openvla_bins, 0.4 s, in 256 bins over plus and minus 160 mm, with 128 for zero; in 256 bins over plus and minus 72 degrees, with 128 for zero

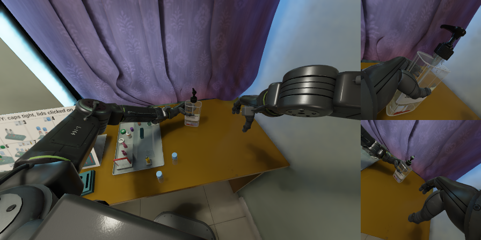R 191 -1 410, 0 66 75, -5 -75 66, 62, tips 12 2 104, 20 77 105, 6 76 105, -9 34 56, -18 33 50. L 71 -47 708, 95 32 3, -24 76 -60, 43, tips 13 -14 105, 17 -71 107, 3 -69 106, -11 -69 102, -23 -70 92. Base. Head 14 49. Camera 1369, 0 -66 -75

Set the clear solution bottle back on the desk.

128 128 128 128 128 128 198 128 128 128 128 128 128 128 128 128 128 128 128 128 128 128 128 129 128 128 128 128 91 128 128 128 128 128 128 128 128 128 128 128 128 128 128 128 128 128 128 128 128
